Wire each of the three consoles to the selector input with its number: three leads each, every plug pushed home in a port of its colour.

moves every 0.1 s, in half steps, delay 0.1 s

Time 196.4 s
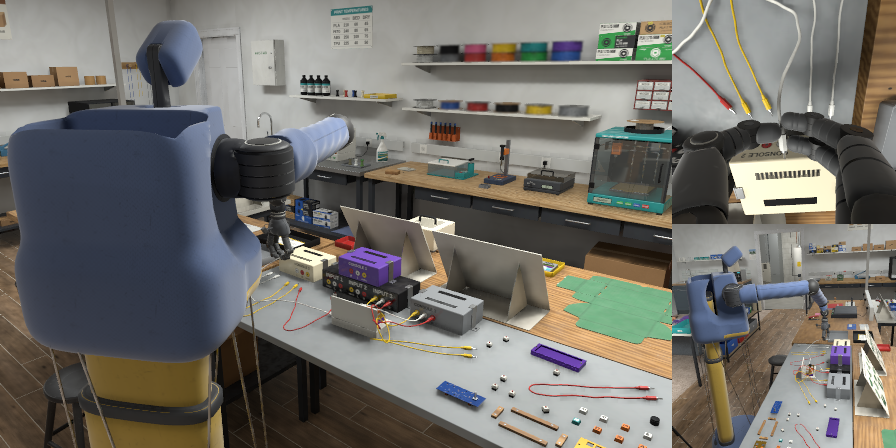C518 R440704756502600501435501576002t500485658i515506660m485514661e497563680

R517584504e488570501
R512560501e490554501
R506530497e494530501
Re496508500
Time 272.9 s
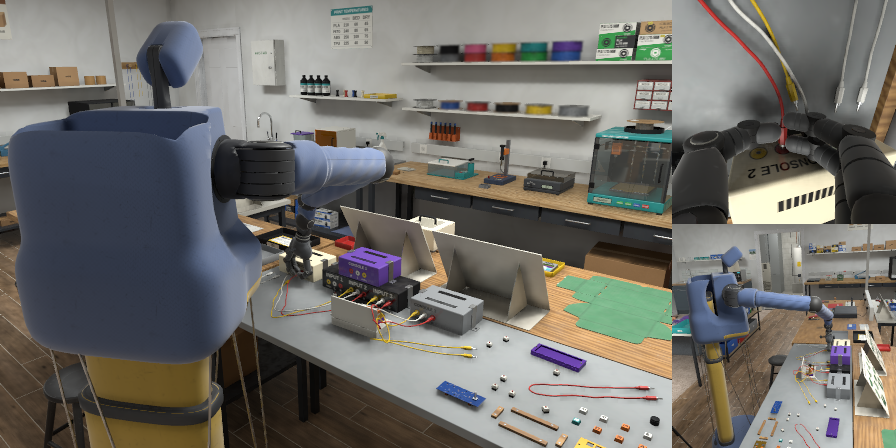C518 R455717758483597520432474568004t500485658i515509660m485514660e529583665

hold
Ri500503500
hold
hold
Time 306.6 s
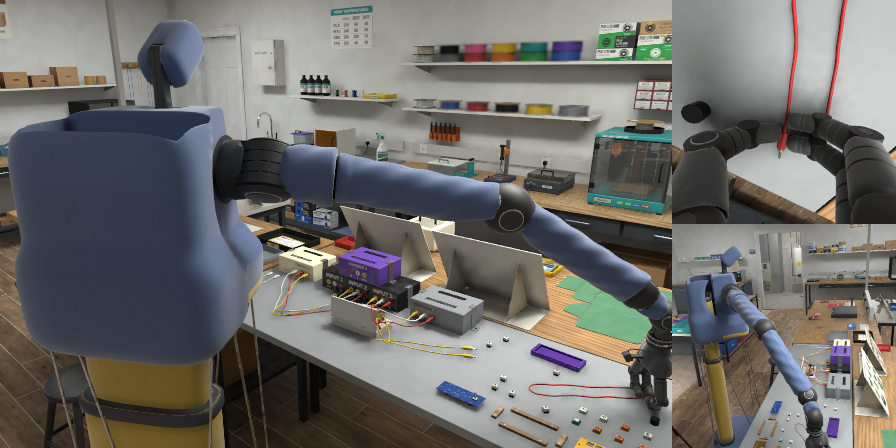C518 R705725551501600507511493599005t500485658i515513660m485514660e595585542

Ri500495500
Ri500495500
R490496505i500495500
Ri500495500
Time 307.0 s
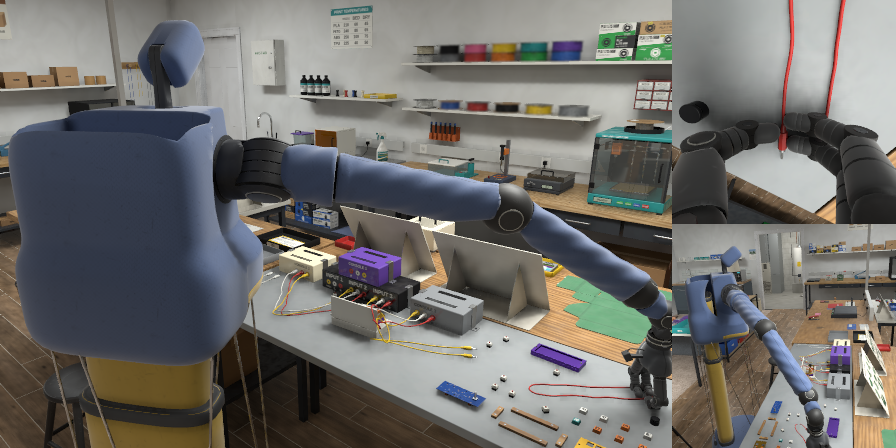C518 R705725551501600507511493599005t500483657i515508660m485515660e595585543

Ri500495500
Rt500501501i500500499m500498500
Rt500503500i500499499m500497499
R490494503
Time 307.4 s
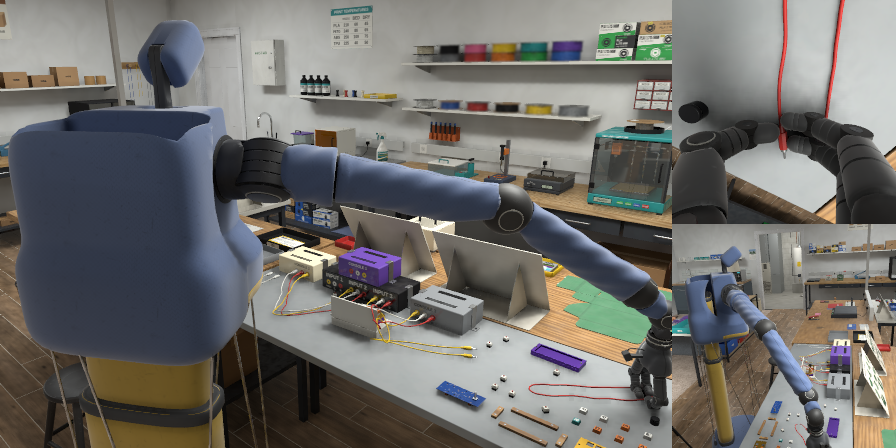C518 R705725551501600507511493599004t500484657i515506660m485514660e595586543

R490488503
R490482503i500498499
R492474503m500497499
R492468503t500501500
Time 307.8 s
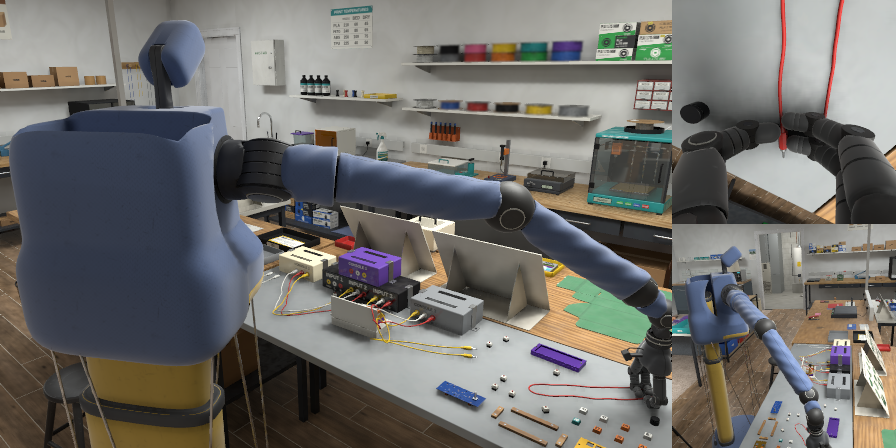C518 R705724552501600507511493599003t500485658i515506660m485513660e595583542

R492468501t500501500e498514504
R492472501
hold
hold
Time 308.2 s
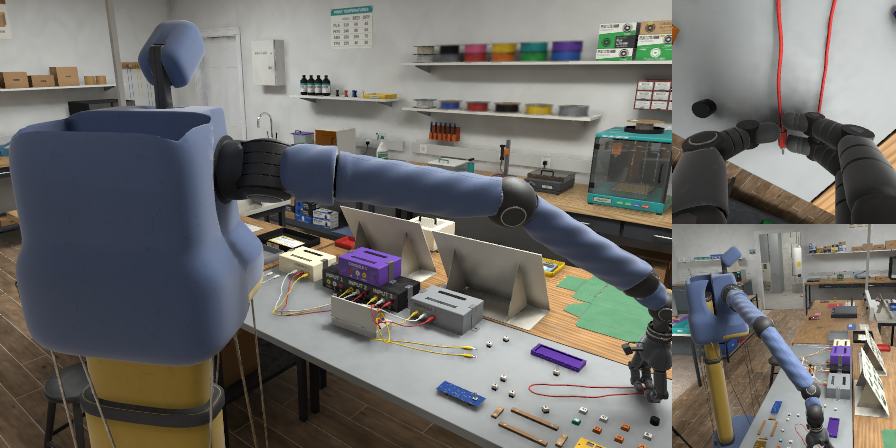C518 R705720551501600507511493599003t500484658i515506660m485513660e596581540

hold
hold
R488474501
R484454502
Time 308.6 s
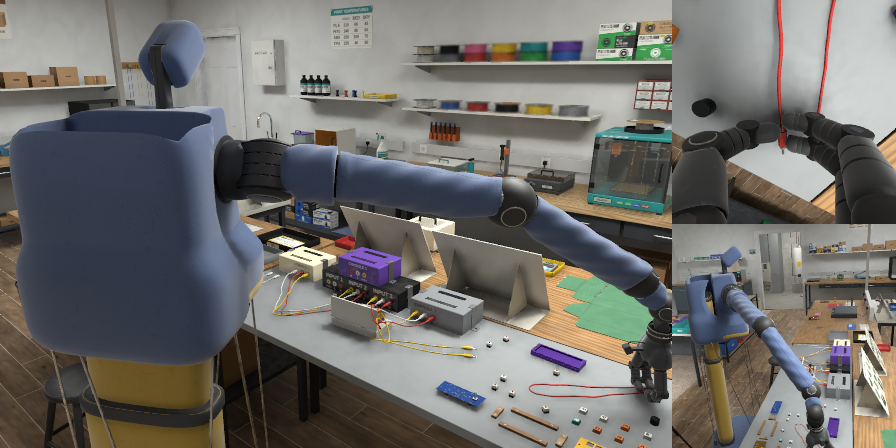C518 R704719552501600507511493599003t500484658i515506660m485513660e596579539

R480436500e500480482
R474428503t500502499e497480474
R468416501504500500500m500498499e497474452
R464406502506496499500t500503499i500498499
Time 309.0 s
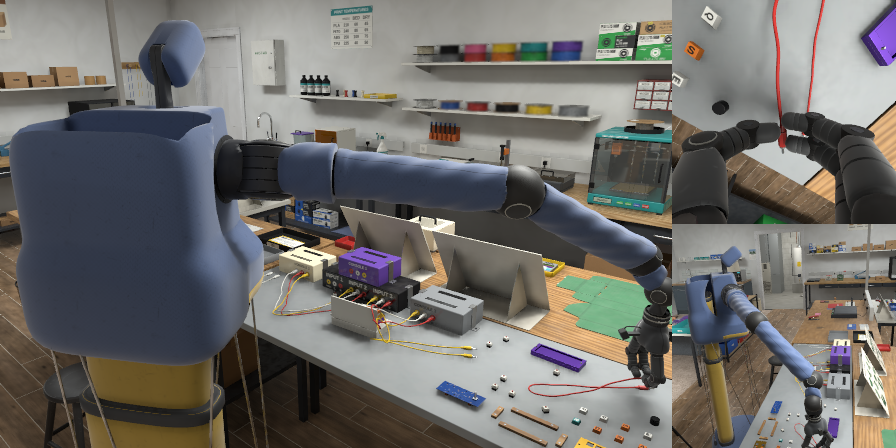C518 R700705553502600508510492599002t500484658i515506660m485513660e595570526

R462398500508494499500i500497499
R458400504512492499500m500497499
R454404507514490499500
R452406507516488498500
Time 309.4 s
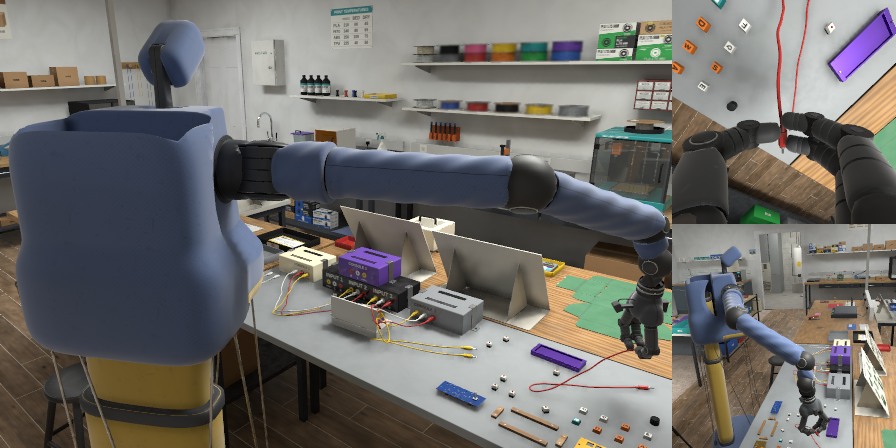C518 R692683554505599516503484599002t500485658i515506660m485513660e590560501

R453408509520486498500t500503499e471486429
R453408509522484500500
R451406511524482500500
R449408509524482500500
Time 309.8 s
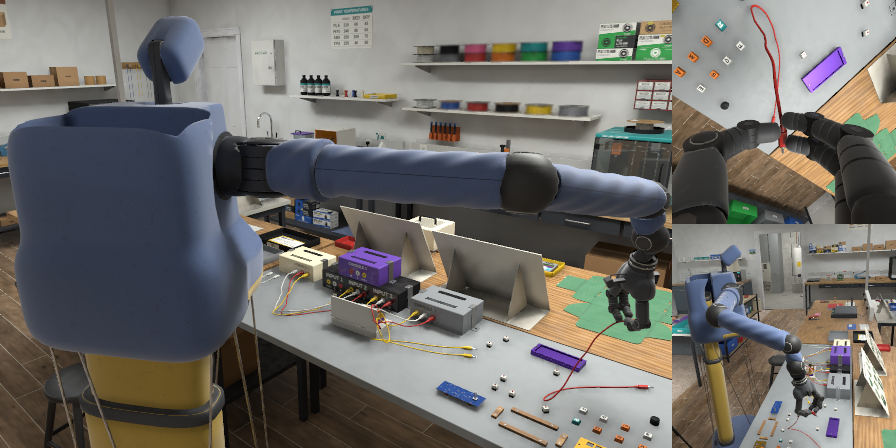C518 R682663557504595530492470595002t500485659i515506660m485513660e581556481

R451406511524482500500
R451408511526482501500
R451408511526484503500i500497498
R453408511526484503500e479502470
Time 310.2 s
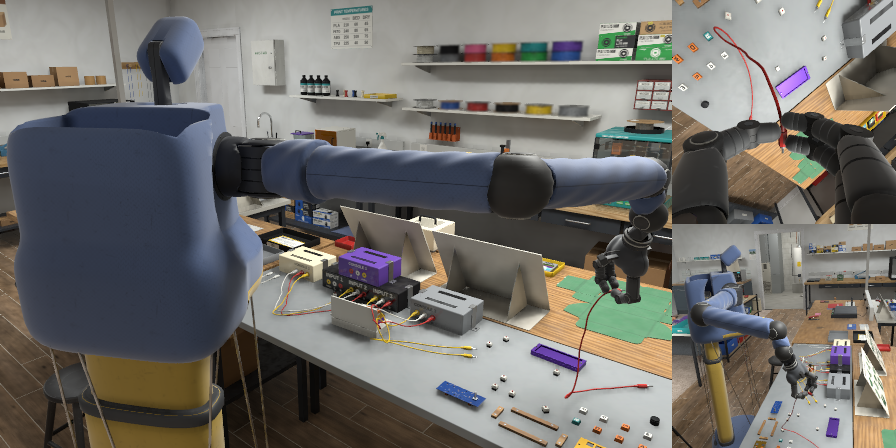C518 R672643559500588547480454587002t500485659i515506660m485513660e573554467

R455406513526482503500e483502476
R457404512524482504500e488496483
R459402512523484506500e495492490
R459404510523486506500
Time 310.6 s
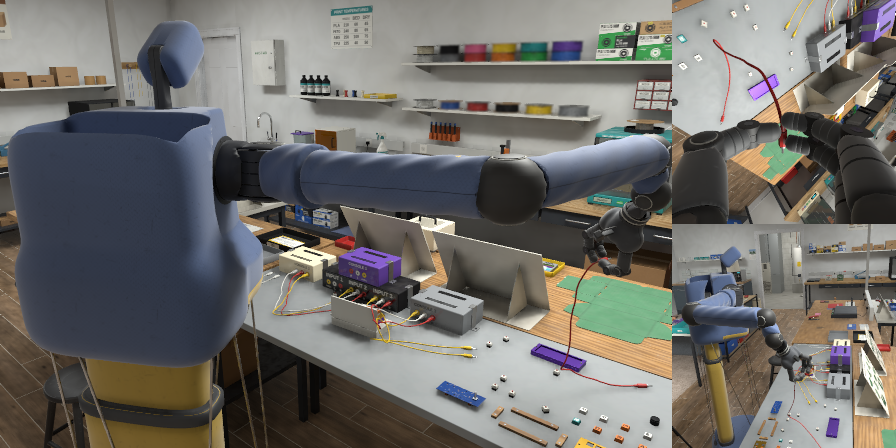C518 R663622561493579561471440575002t500485659i515506660m485513660e567554460

R463402512521486506500
R465402512519486506500
R467400511517488506500t500504498i500497499m500497499
R469400509513490507500e510474515
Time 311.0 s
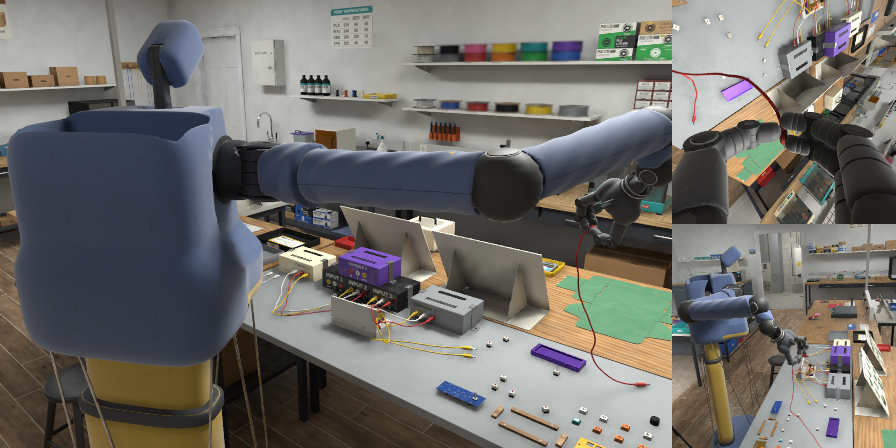C518 R655601563485570570467430563001t500485659i515504659m485512660e565550457

R471398509511492507500e512472519
R473396511509494505500
R473396511
R473398511502498502500
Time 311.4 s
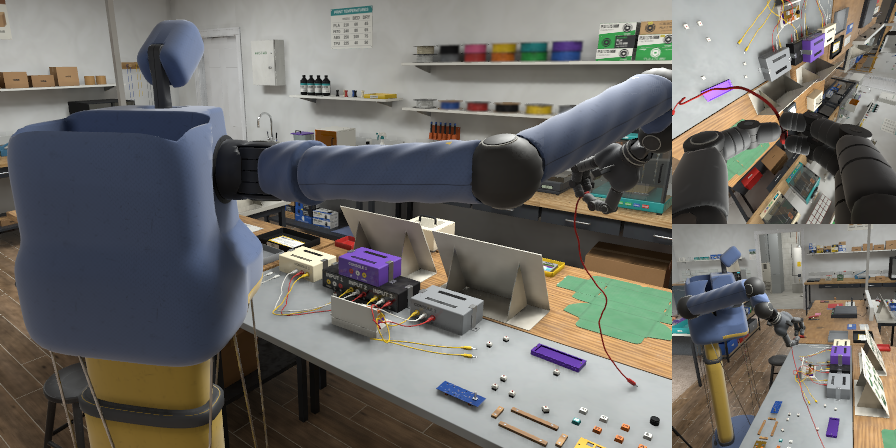C518 R649579564481566573467426558001t500485659i515504660m485512660e564543458

R475396509502498502500e502436520
R477396508e496424519
R479408506e487416515
R482420506e482408516
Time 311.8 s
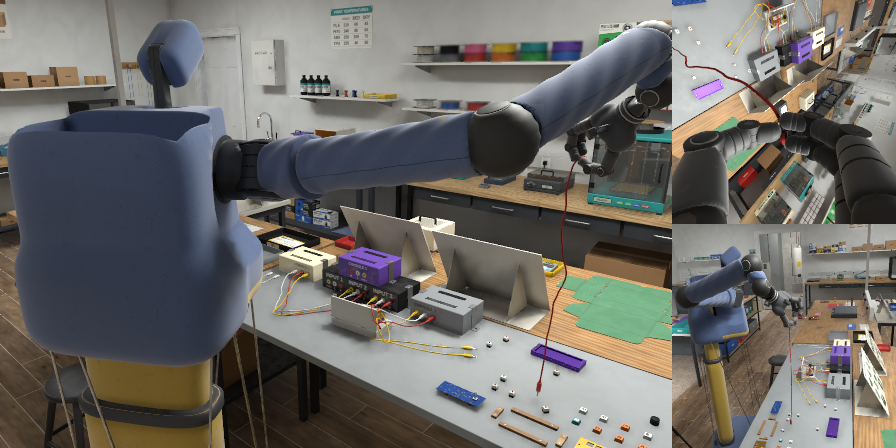C518 R645558565480566573467426558001t500485659i515504660m485512660e561528458

R484436506e479416514
R488450503e483436512
R492470503e493466511
hold
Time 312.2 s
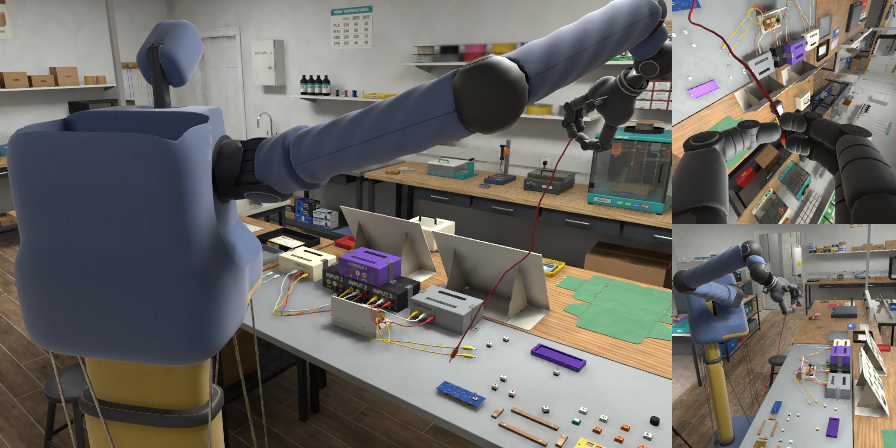C518 R643547565480565573467425558001t500485659i515504660m485512660e556514459

hold
hold
hold
hold
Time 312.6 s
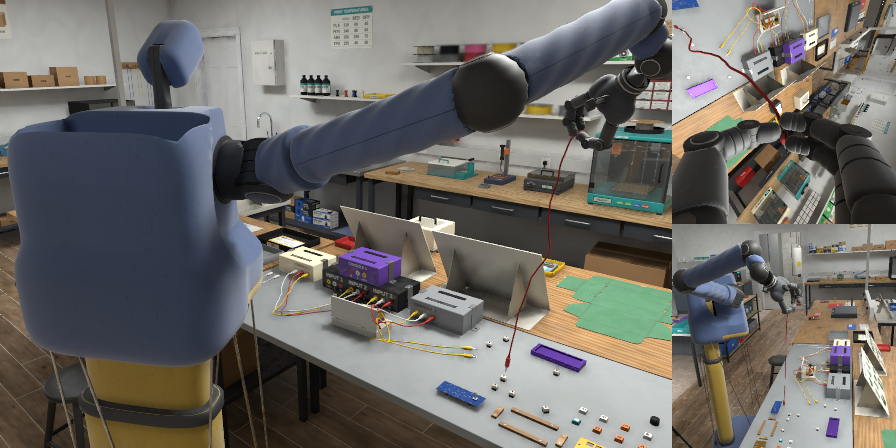C518 R643547565480565573467425557001t500485659i515504660m485512660e556515459

hold
R496496504
hold
hold
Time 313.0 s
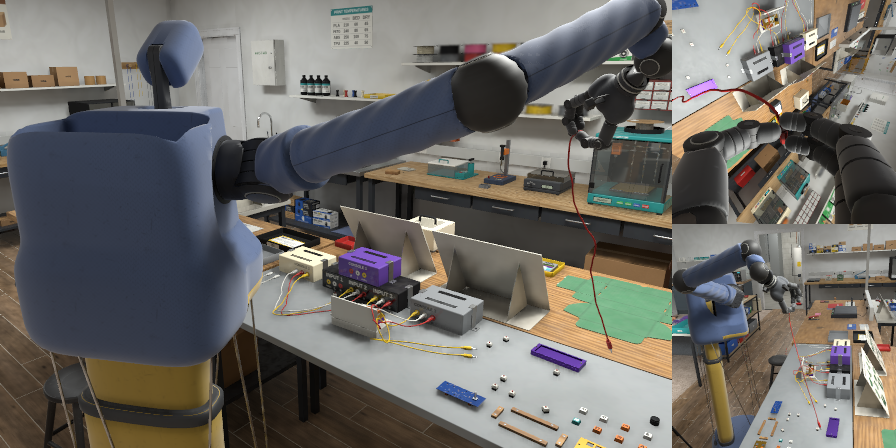C518 R643547566480565573467425557001t500485659i515504660m485512660e556515459

hold
hold
hold
hold
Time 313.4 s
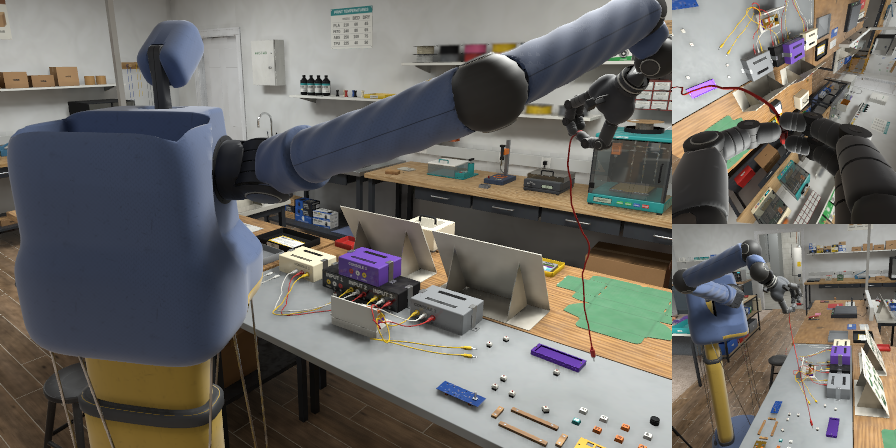C518 R643547566480565573467425557001t500485659i515504660m485512660e556515459

hold
hold
hold
hold
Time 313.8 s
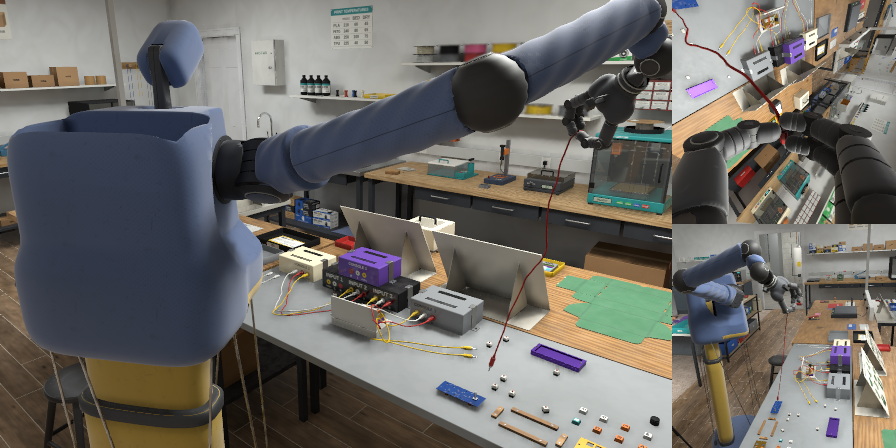C518 R643547566480565573467425557001t500485659i515504660m485512660e556515459

R488498505502488504500
R479496508503478506500e522444562
R473496515503478508500
R468494519503478508500
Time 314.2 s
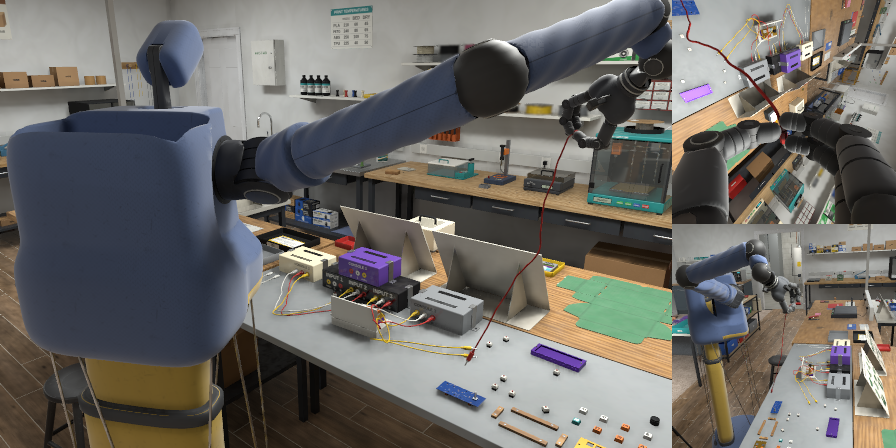C518 R640547566469563571463423552001t500485659i515504660m485512660e558507466

R462494518501478506500
R446492520501476506500e484406564
R430490523503474508500e473410551
R418488524501474508500e476428543
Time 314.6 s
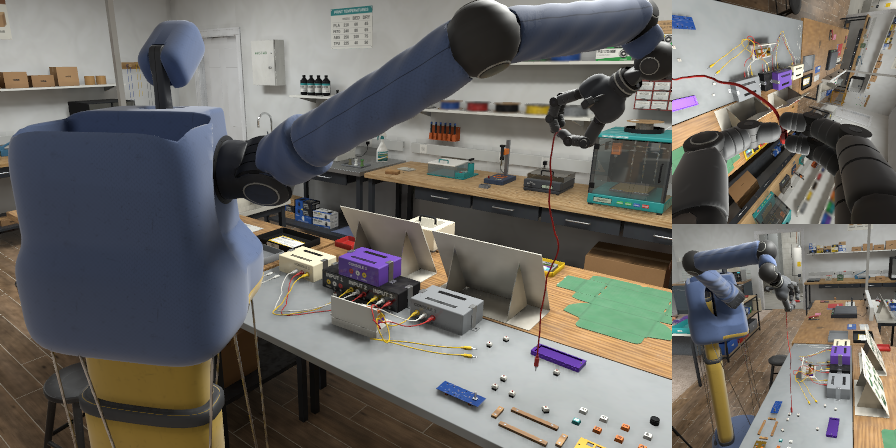C518 R629545571453560565458420543001t500485659i515504660m485512660e554489476

R414490527501476506500
R410490529501476506500
R408490529501476506500
R406492530499478506500
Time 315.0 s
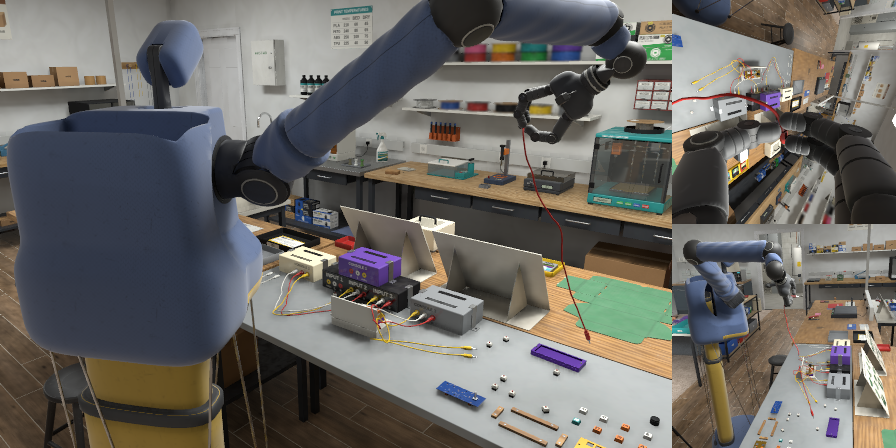C518 R609543576440558555454418536001t500485659i515504660m485512660e548480479

R403492530499478506500
R403492530500478504500
R403494530500480504500
R403496530498482504500
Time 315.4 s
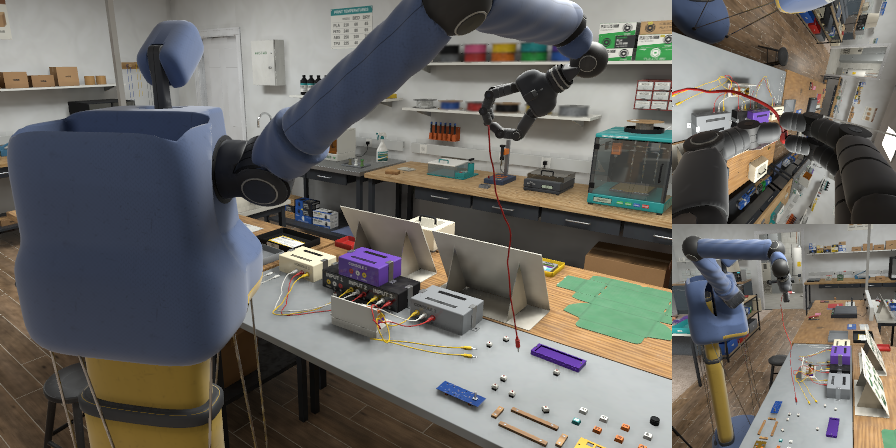C518 R589542582430556545452417529001t500485659i515504660m485512660e545478477

R403498530498484504500
R403500530500484504500
R404502528500484502500
R403502530500486502500e531570473
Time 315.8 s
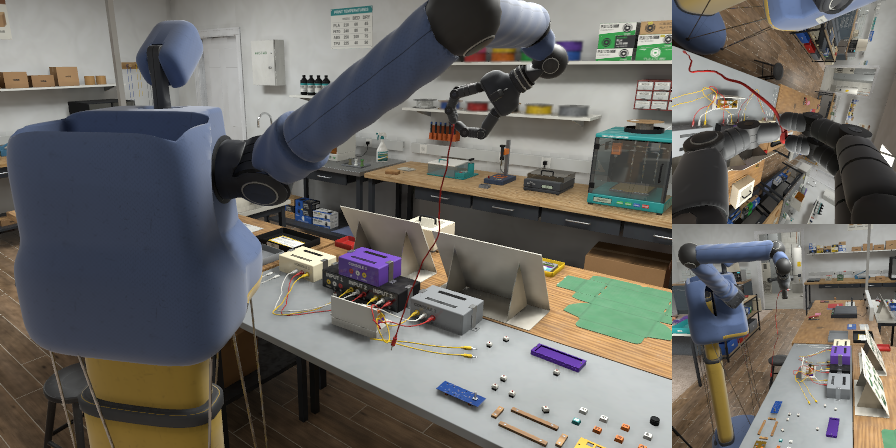C518 R568542588425555535450417524001t500485659i515504660m485512660e550489470

R403502532500490502500e539588472
R407502532500492502500e542592480
R413502531500492502500e549598491
R419504530500494502500
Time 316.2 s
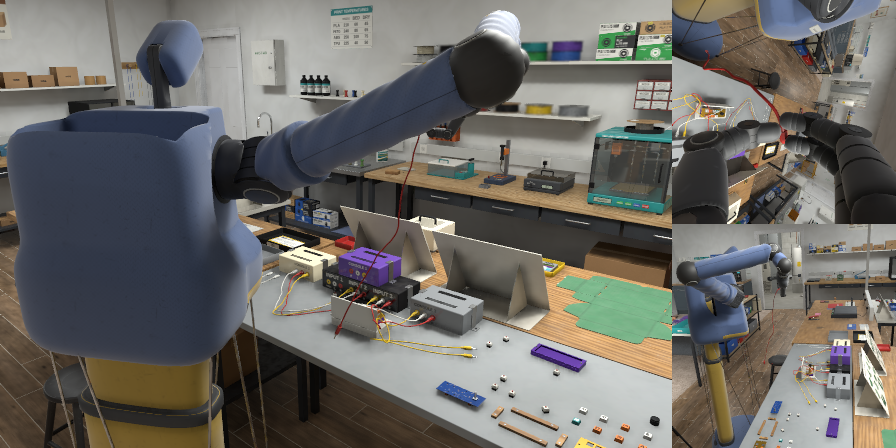C518 R548543595422555529449417520001t500485659i515504660m485512660e560512465

R425504532500496502500
R427502532
R425502534500498500500
R425502534
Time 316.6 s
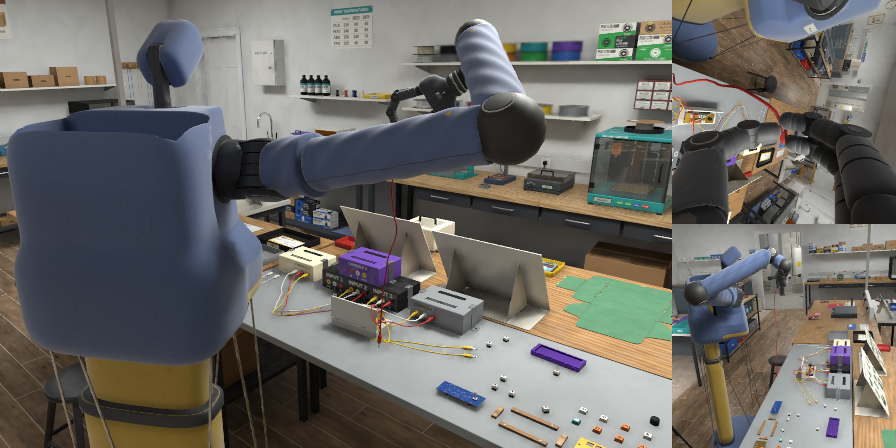C518 R533545601421555527448417519001t500485659i515504660m485512660e571534470

R421502538
R416502545
R413502551500500498500
R413502555
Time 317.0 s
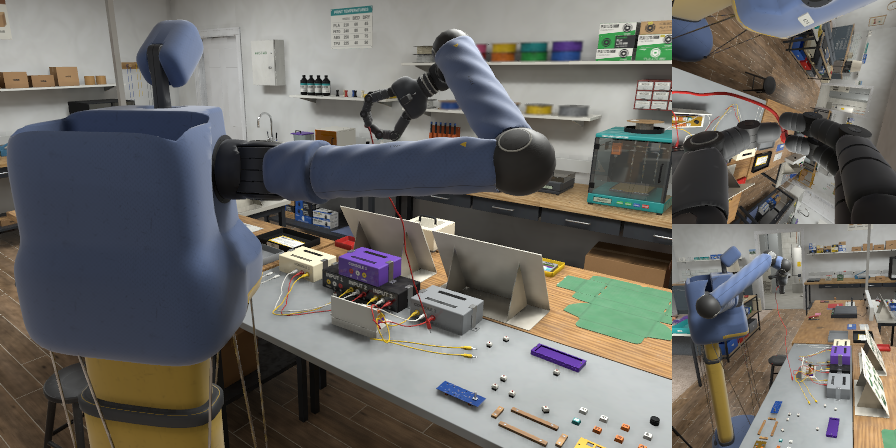C518 R515546610422556526447417520000t500486659i515503659m485512660e580548481

R416504561500502496500m500497498
R416506563499502494500i500498499m500498499
R420508562499502494500t500501500i500498500
R432508559499502494500i500502500
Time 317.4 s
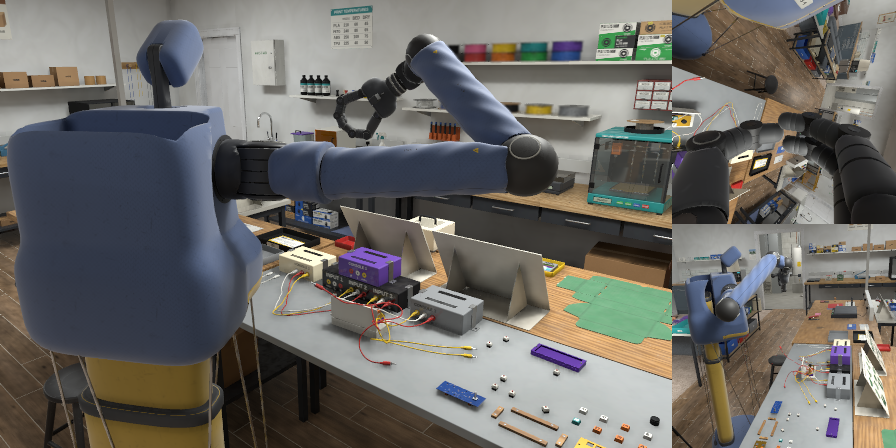C518 R498548623424560525443420521000t500488657i515502659m485509659e590552504

R459502534t500502500i500502500m500499500
R485496510
hold
hold
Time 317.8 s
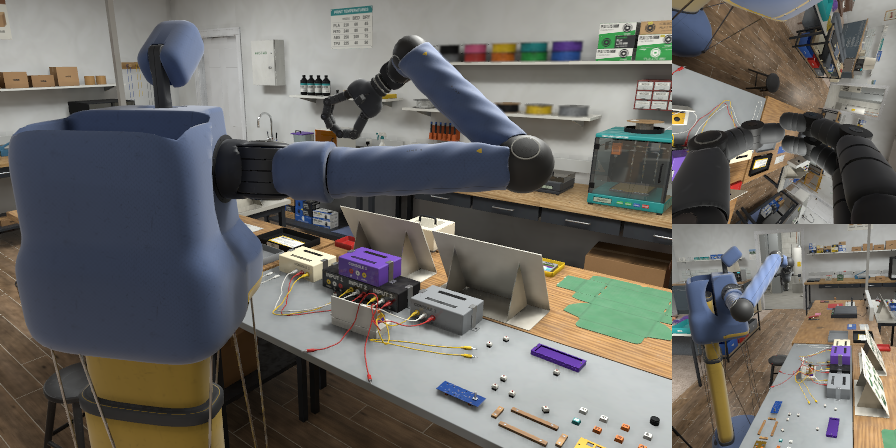C518 R494549628425561525442421521000t500490657i515504659m485508659e593554513

hold
hold
R496498502
hold
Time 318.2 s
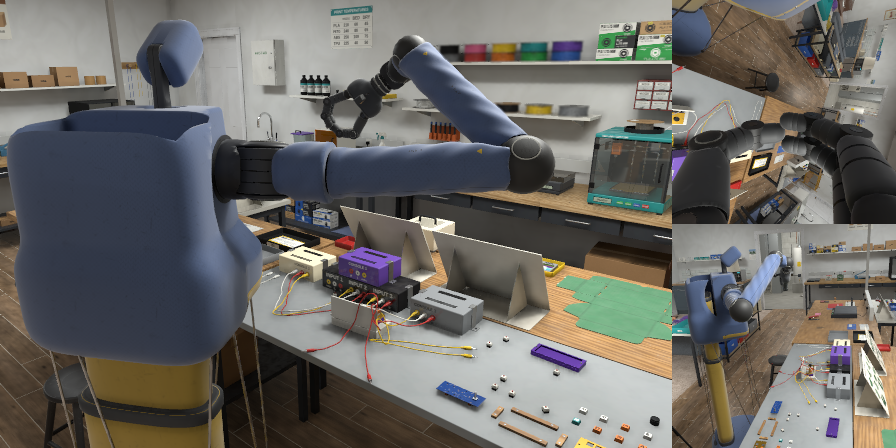C518 R494549628425561525443421521000t500490657i515504659m485508659e593554513

Re491488475
hold
Re491484473
Re489480471
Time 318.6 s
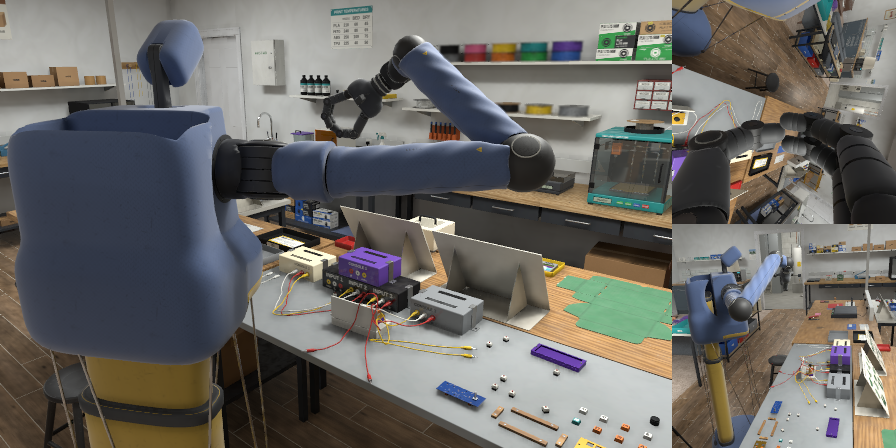C518 R494549628425561526442421521000t500490657i515504659m485508659e592552511

R496498498
Re488478465
Re486472461
Re486472463
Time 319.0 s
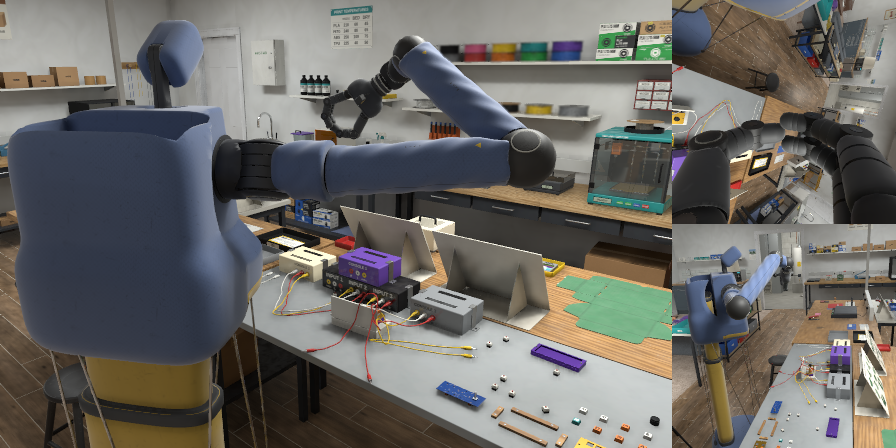C518 R494549628425561525442421522000t500490657i515504659m485508659e591549509

Re484470465
Re484468463
Re484466459
Re482464460
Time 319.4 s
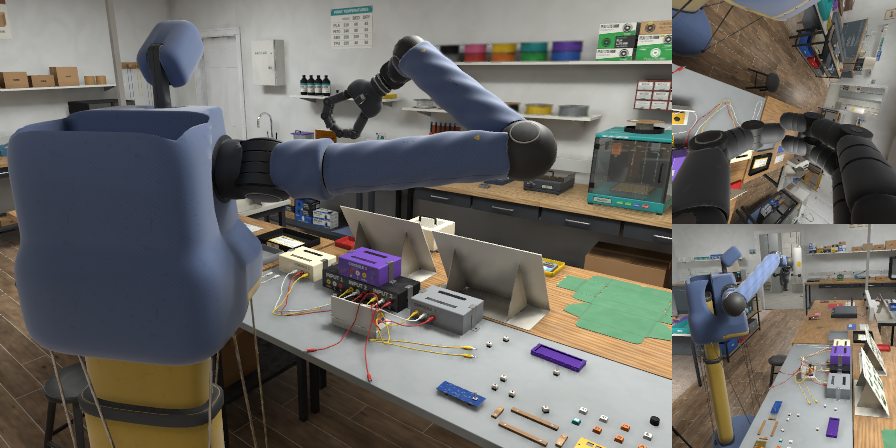C518 R494549628425561525442421522000t500490657i515504659m485508659e590544505

Re480460460
Re480460460
Re478458460
Re478458462
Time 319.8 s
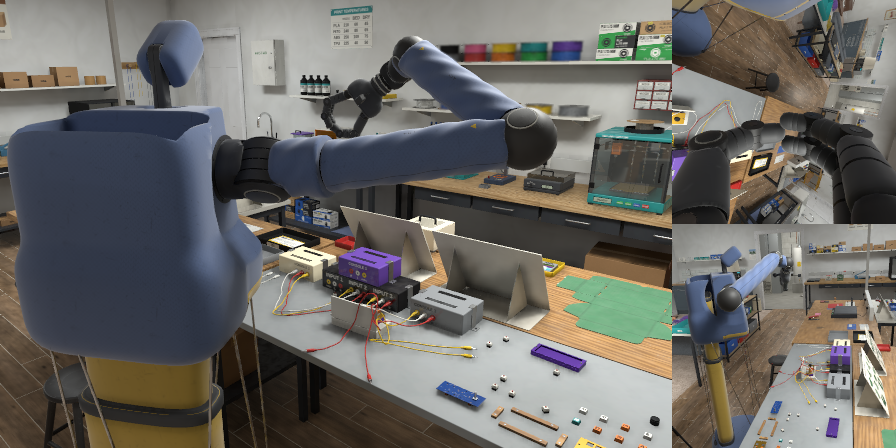C518 R494549628425561525442421521000t500490657i515504659m485508659e587537500

Re476456462
Re476458464
Re474458466
Re474458466
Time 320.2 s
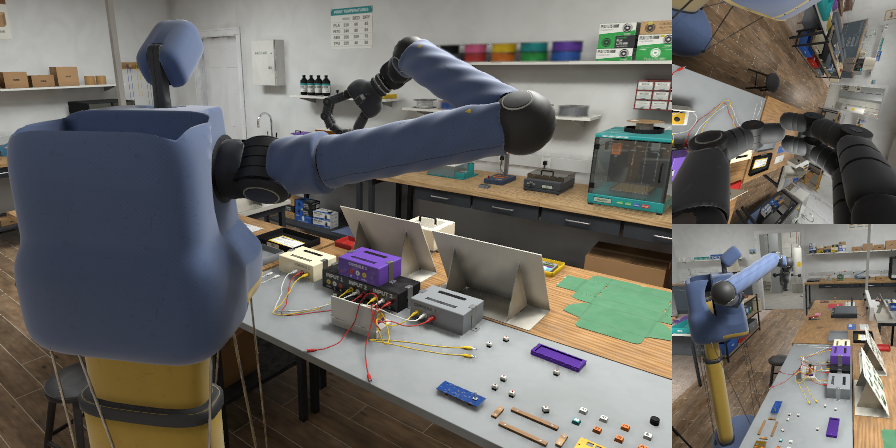C518 R494549628425561525442421522000t500490657i515504659m485508659e583528495

Re475458468
Re475460470
Re473458473
Re473460473
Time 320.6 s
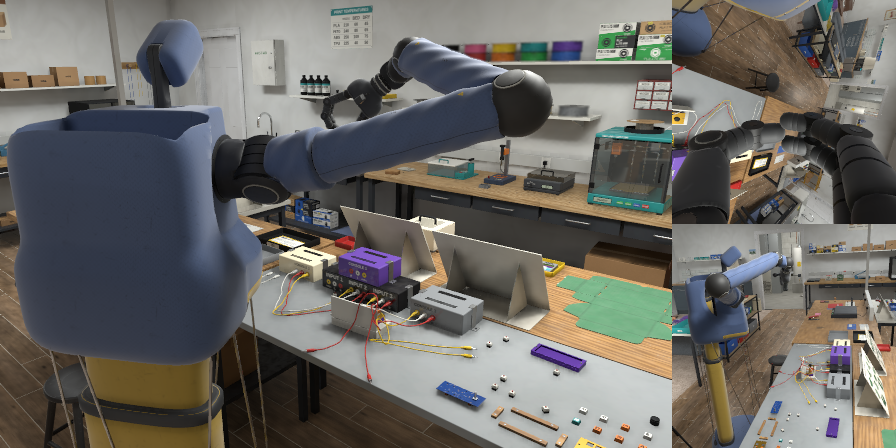C518 R494549628425561525442421521000t500490657i515504659m485508659e578519491

Re471458475
Re472460477
Re472460479
Re472460481
